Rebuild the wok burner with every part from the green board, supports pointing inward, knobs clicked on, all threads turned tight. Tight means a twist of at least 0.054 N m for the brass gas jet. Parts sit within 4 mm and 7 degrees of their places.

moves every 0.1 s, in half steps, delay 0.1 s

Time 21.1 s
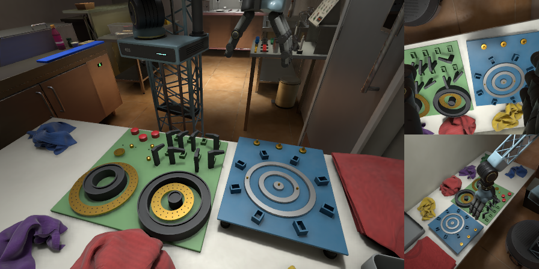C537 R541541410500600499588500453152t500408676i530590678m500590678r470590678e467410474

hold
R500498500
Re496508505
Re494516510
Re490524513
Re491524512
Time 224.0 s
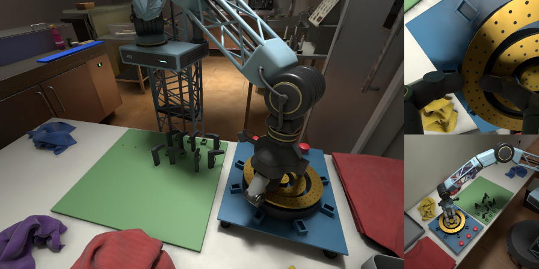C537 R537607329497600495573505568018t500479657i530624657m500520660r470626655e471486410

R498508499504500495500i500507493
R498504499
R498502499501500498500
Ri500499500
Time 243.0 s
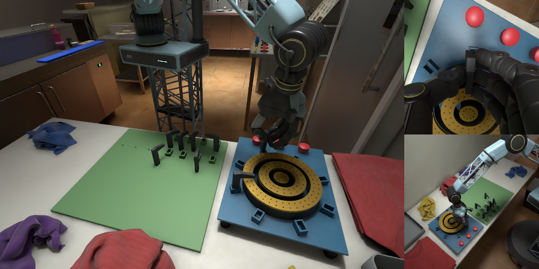C537 R551593372500598517599498510005t500482676i530512678m500511677r470509678e477463424

hold
R498498499500500500500
R500498500
R500500500
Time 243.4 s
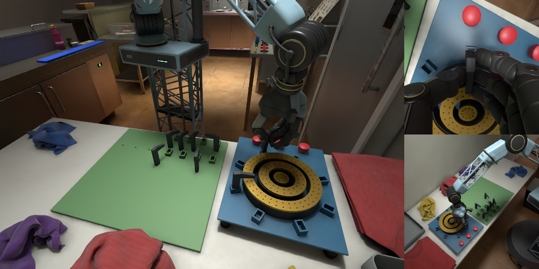C537 R551593372501598517600497509005t500482676i530512678m500511677r470509678e477463424

R500504500501500496500
R501506503502500494500
R502508501503500493500
R504510501
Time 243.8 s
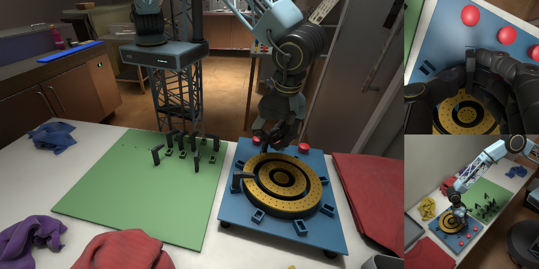C537 R551595372504598519599494509005t500482676i530512678m500511677r470509678e475464423

R501512503i500489496m500495498r500491496
R499512502
R497510501
R498510499
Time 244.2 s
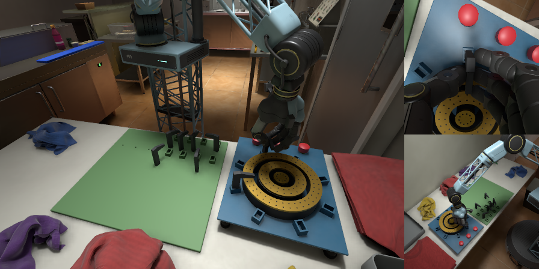C537 R551597372505598519599493509005t500482676i530511678m500511677r470509678e475466422

R500510500
R500510500
R500510500
R498510499
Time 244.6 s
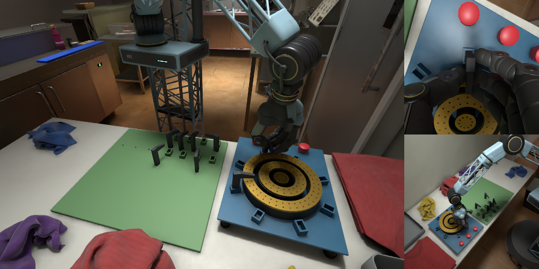C537 R551600372505598519599493509005t500482676i530511678m500511677r470509678e475467421

R500510500
R500510500
hold
hold
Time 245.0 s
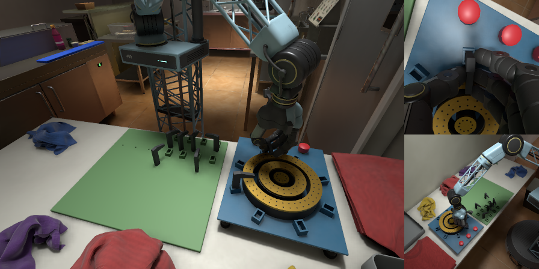C537 R551601372505598519599493509005t500482676i530511678m500511677r470509678e476468421

Rt500512496i500492497m500496499r500492497
Rt500504499i500497499m500499500r500497499
Rt500499500i500501500m500501500r500501500
R499500502
R499498502t500499500i500501500r500501500
R500496500m500501500
R498490499t500498500i500502500m500503500r500503500
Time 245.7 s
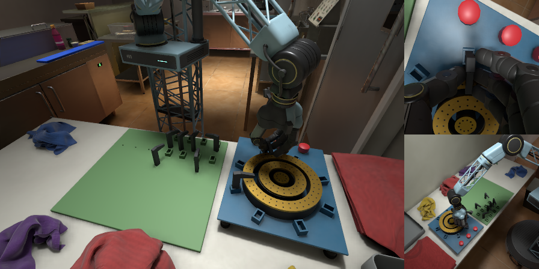C537 R551601372505598519599493509009t500480676i530513679m500512678r470511679e476468421

R498480499t500494500i500507500m500508500r500508500
R499466502t500490499i500511499m500511500r500512499
R495456502t500489499i500512499m500512500r500514499
R465454506497506501500t500493500r500510500
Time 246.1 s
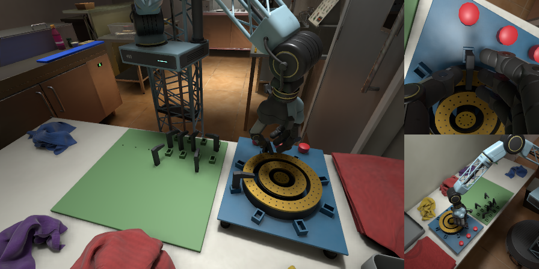C537 R551595372505598519599493509027t500472676i530523678m500522678r470522678e474464422

R428460508496514500500t500498500m500505500
R400474512496518500500
R388490515496520500500t500501500
R386506517495522502500
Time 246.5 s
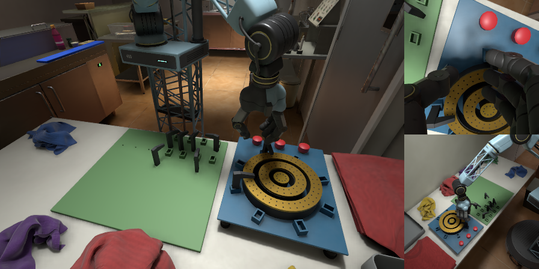C537 R534590374507599515600494498034t500469676i530527678m500527678r470527678e463451428

R384510516494522504500
R384512516494522504500
R384514516495522502500
R384516516495522502500
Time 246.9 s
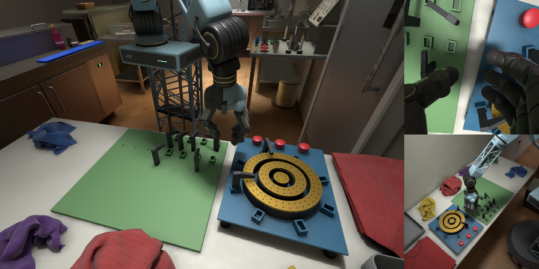C537 R510593378507599509598495483034t500470676i530527678m500527678r470528678e452442434

R386518517494522504500
R388518515494522504500
R386518515494520504500
R384520516496520505500
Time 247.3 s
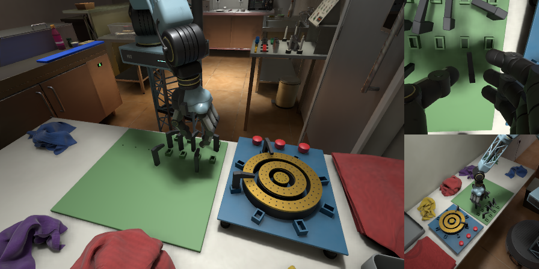C537 R487596381506600504595495468034t500470676i530527678m500527678r470528678e444436438

R388520515496520505500
R400520514496520505500e480488511
R413516513497518503500
R431514511497514503500
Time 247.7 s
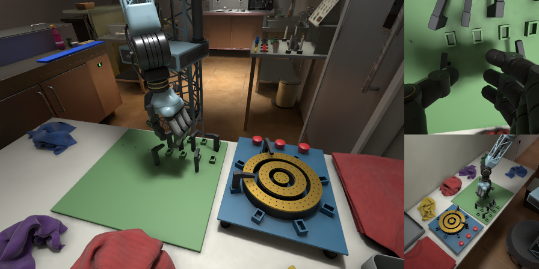C537 R466600384504600500589496455034t500470676i530527678m500527678r470528678e438434440

R448510507497510503500
R468506504
R480502503499504502500
hold
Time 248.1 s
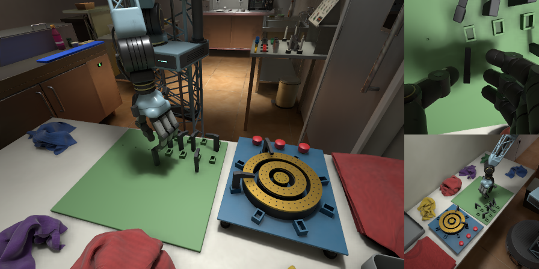C537 R458602385503600498587497451034t500470676i530527678m500527678r470528678e435433441

hold
hold
R500500500
R498502499t500502500i500499500m500499500r500498500
R498512499500498500500t500505500i500496500m500496500r500495500
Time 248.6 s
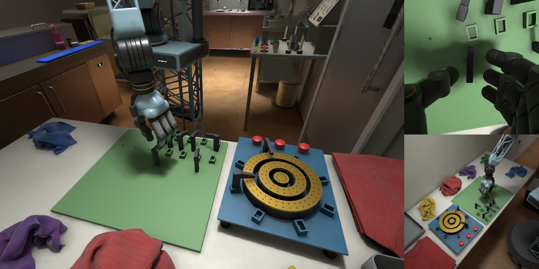C537 R457602385503600498587497450034t500470676i530527678m500527678r470528678e436433441

R498522499t500505500
R498534499t500505500i500496500m500496500r500495500
R498540499t500505500i500496500m500496500r500495500
R500538500t500505500i500496500m500496500r500495500
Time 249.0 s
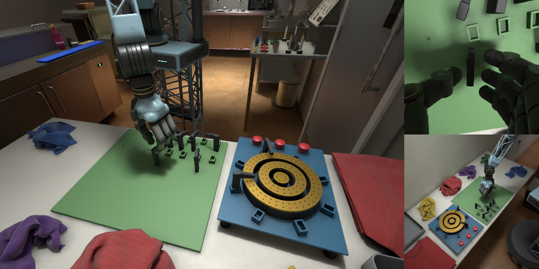C537 R457607385503600499587497451024t500475676i530523678m500523678r470522678e436437436

R500526500t500505500i500496500m500496500r500495500
R499512502t500505500i500496500m500496500r500495500
Rt500505500i500496500m500496500r500495500
Rt500505500i500496500m500496500r500495500
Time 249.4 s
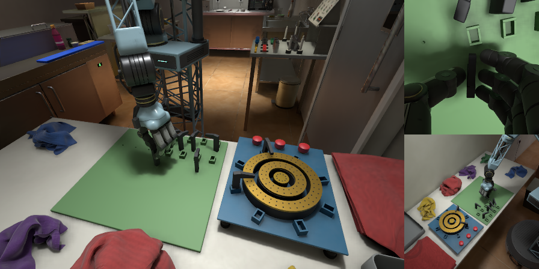C537 R457612385503600499587497451014t500481676i530518678m500518678r470516678e437440434

Rt500505500i500495500m500496500r500495500
Rt500502500i500495500m500496500r500494500
Rt500499500i500501500m500496500r500500499
Rt500500499m500495500
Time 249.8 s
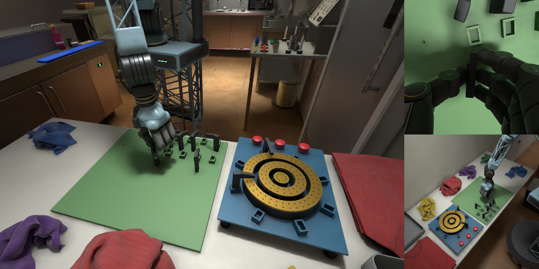C537 R457612385503600498587497451008t500483677i530515679m500514678r470512679e437439434

Rt500503499i500498499m500500499r500497499
R500492500t500509497i500495499m500498499r500494499
R500480500t500514495i500492498m500496498r500492498
R505454498500502500500t500516493i500491497m500493497r500491496
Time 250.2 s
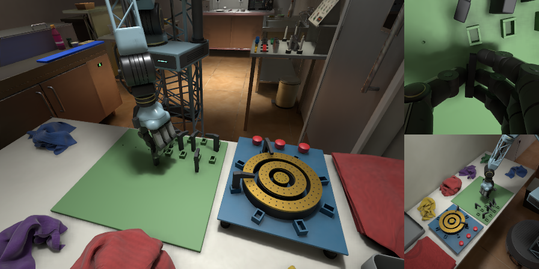C537 R457611385503600499587497451006t500484676i530515678m500513678r470512679e437438435

R514430497500510500500r500490496
R536416491500524500500
R558418484502538501500
R581432476502552501500t500514494
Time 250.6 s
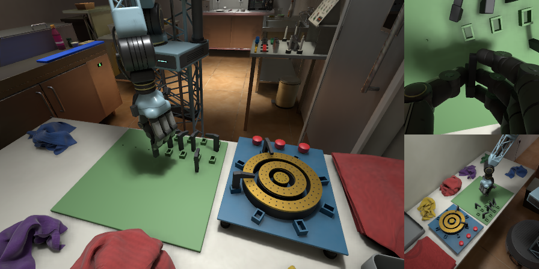C537 R462597383503600498581497442005t500485676i530514678m500513678r470511678e440430445

R595450473501562503500
R603468470499568502500
R605480469500570500500
R604492471500570500500
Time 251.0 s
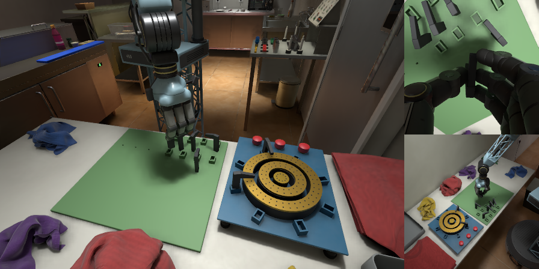C537 R481588378501600498548498412005t500484676i530514678m500513678r470511678e456430448

R604498471500570500500
R606506472497570501500
R604510471497570501500
R603514470498570499500
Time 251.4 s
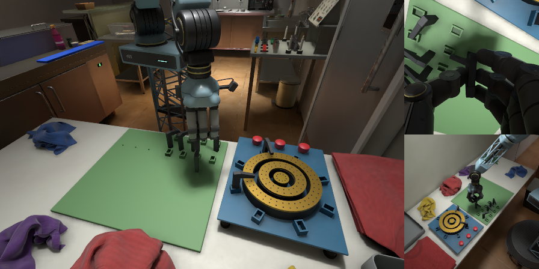C537 R502588371500600498500498400005t500484676i530514678m500513678r470511678e475437447

R601514469500570500500e594548501
R590516474500564500500
R582516479497554501500
R562514484497542501500
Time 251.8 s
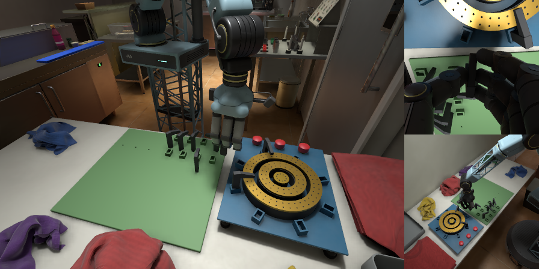C537 R522591366499600499455498411005t500484676i530514678m500513678r470511678e492447447

R546510486498532499500
R530506490498522499500
R517504496500512500500
R507500499
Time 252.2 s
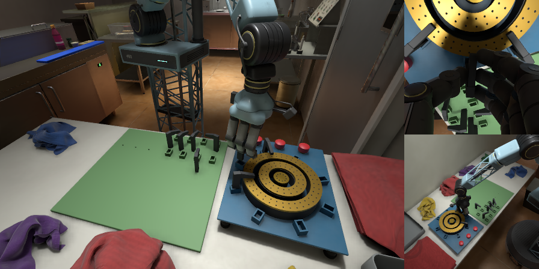C537 R531594363498600498437497422005t500484676i530514678m500513678r470511678e499452447

hold
R498498499499500497500
hold
hold
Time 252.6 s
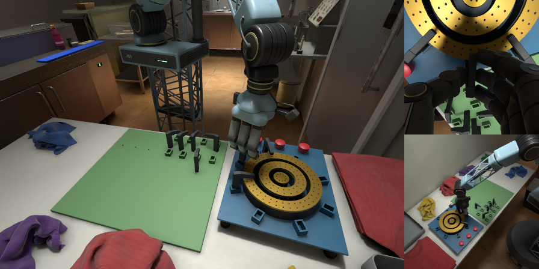C537 R532594363499600498436497423005t500484676i530514678m500513678r470511678e498452447

R499500502499500502500
R499504502494496504500
R500506504489492506500
R500508504491492505500
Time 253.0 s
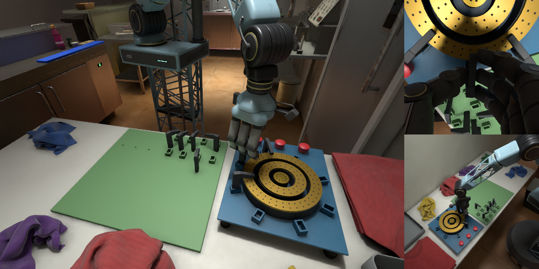C537 R532594363497600495438494422005t500484676i530514678m500513678r470511678e500451449

R499510504m500494498r500489496
R496512499497498501500
R498512499
R501510503
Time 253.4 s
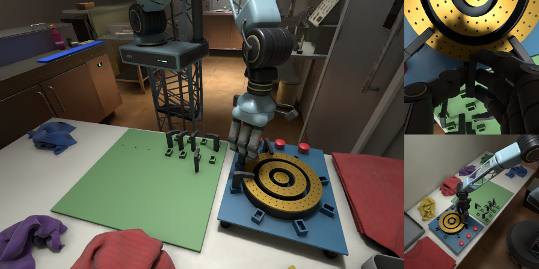C537 R532597363495600492440491420005t500484676i530514678m500513678r470511678e502452449

R500510500
R500510500
R500510500
R500510500
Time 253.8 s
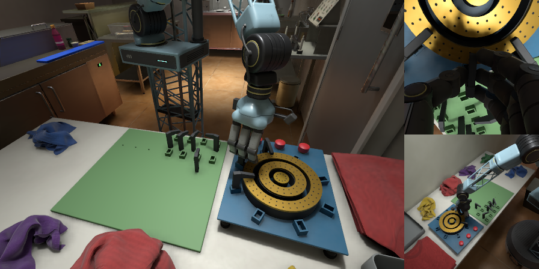C537 R532599363495600492440490420005t500484676i530514678m500513678r470511678e503454449

R500510500
R500510500
R500508500
R500504500
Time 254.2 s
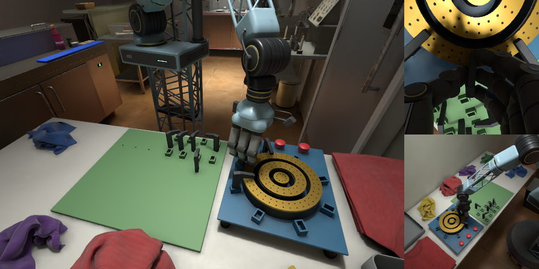C537 R532602363495600492440490420005t500484676i530514678m500513678r470511678e503455448

hold
hold
Rt500507497i500495498m500497499r500494497
Rt500501500i500499500m500499500r500499500
R500500500t500499500i500501500m500501500r500501500
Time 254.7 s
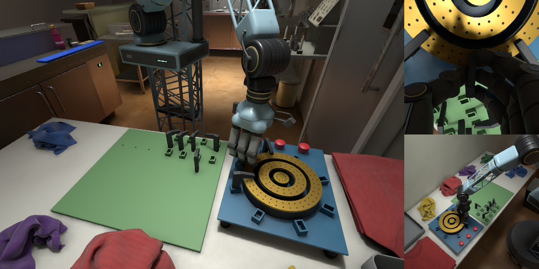C537 R532602363495600492440490420007t500483676i530515678m500513678r470512679e503455448

R500498500
Rt500499500i500501500m500501500r500501500
R500496500i500501500m500501500r500501500
R499490502t500496500i500504500m500504500r500505500
R499480502t500491499i500508500m500508500r500510499
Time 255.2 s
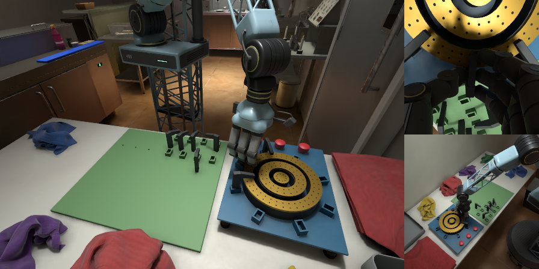C537 R532601363495600492440490420010t500482676i530517679m500515678r470514679e503454448

R500466500t500489500i500510500m500511500r500512500
R496456505t500491500i500509500m500510500r500510500
R477456532500502496500t500495500i500505500
R453464563499502493500
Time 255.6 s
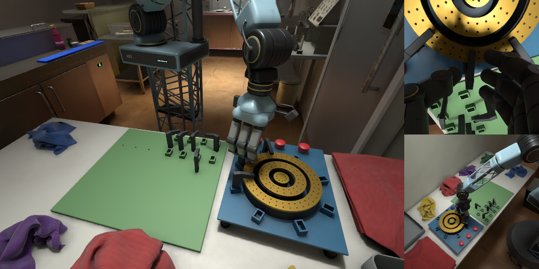C537 R532594364496600491440490420031t500472676i530527678m500526678r470526678e500448452

R438482585497502490500
R435502592498502488500
R434518594498502488500
R436522591498502488500
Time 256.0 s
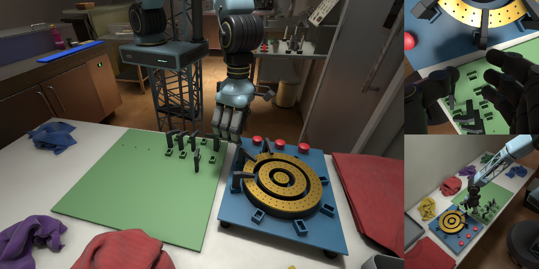C537 R520592381503599489438493422034t500471676i530528679m500528678r470527678e488435459

R441522582497502490500
R451524569499502493500
R463526554500502494500
R473524541
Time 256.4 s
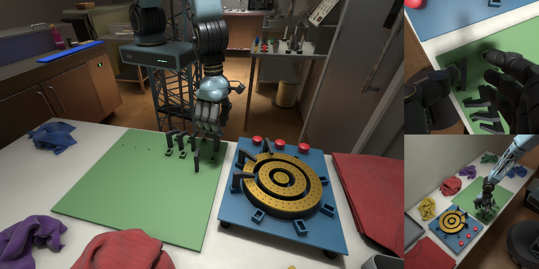C537 R509597397509599487437496422034t500470676i530528679m500528678r470527678e478429460

R482518523501500498500
R491512512
R499506504
R500502500
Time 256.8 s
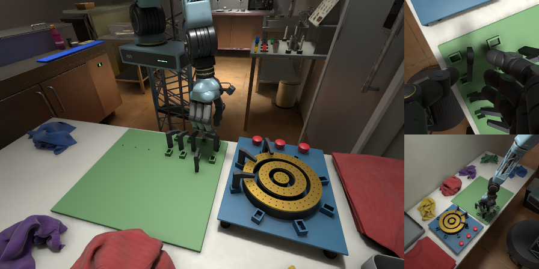C537 R506601401511599487437497423034t500470676i530528679m500528678r470527678e477430458

hold
hold
R500512500499498497500t500504500i500495500m500497500r500496500
R500524500t500505500i500494500m500495500r500494500
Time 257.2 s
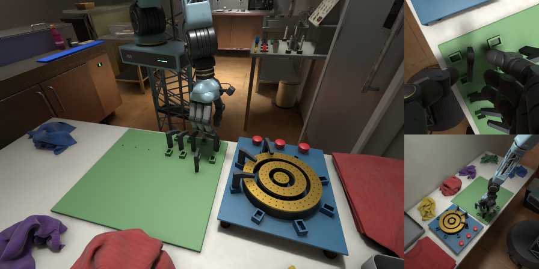C537 R506601401511599487437497422033t500471676i530527679m500527678r470527678e476430457

R497538501501498498500t500505500i500494500m500495500
R499544502500498500500t500505500i500494500m500495500r500494500
R499540502t500505500i500494500m500495500r500494500
R500528500t500505500i500494500m500495500r500494500
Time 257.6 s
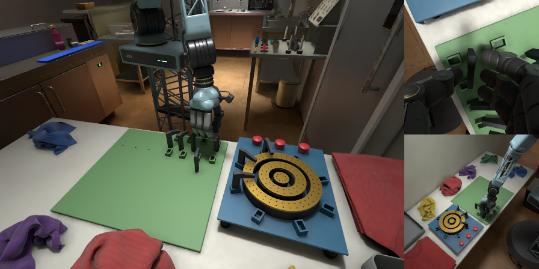C537 R506610401511599487438497421020t500477676i530519679m500521678r470519679e477435450

R500512500t500505500i500494500m500495500r500494500
Rt500505500i500494500m500495500r500494500
Rt500505500i500494499m500495500r500494499
Rt500505500i500493499m500495500r500494499
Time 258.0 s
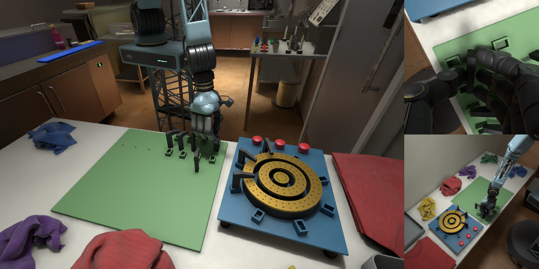C537 R506611401512598487438497421010t500482676i530513679m500515678r470513679e477436449

Rt500500499i500499499m500495500r500499499
Rt500500499m500495500
Rt500502499i500498499m500499500r500498499
Rt500509498i500495499m500499499r500496499
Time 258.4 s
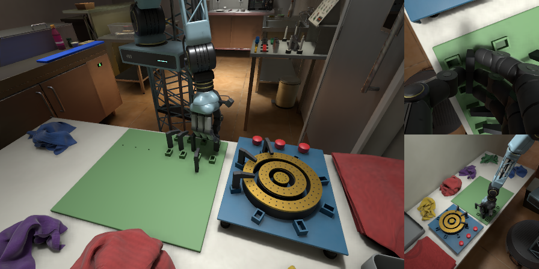C537 R506611401512598487438497421007t500481676i530512678m500511679r470512678e477436449

R500492500t500514495i500493498m500496498r500493498
R501480498t500517493i500491497m500493497r500491497
R507456492i500490496
R517434483
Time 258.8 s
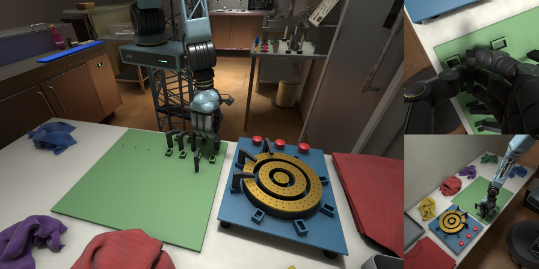C537 R506607400512598487438497422005t500483676i530512679m500512678r470512678e477434452

R536422465t500515494m500493497
R549424448
R561436434
R568448428
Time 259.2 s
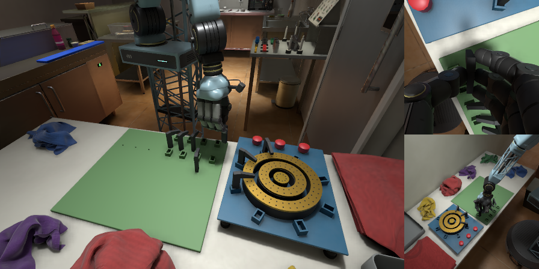C537 R515592391512598487438497421005t500483676i530512679m500512678r470512678e480430460

R572460423
R573466421498502499500
R573472419
R574476422
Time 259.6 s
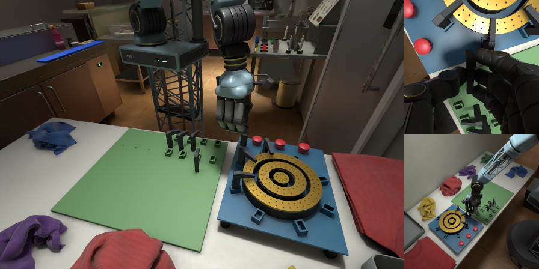C537 R530585375511599487437497422005t500483676i530512679m500512678r470512678e487435458

R575482420
R576486418499502497500
R576492418
R576494418
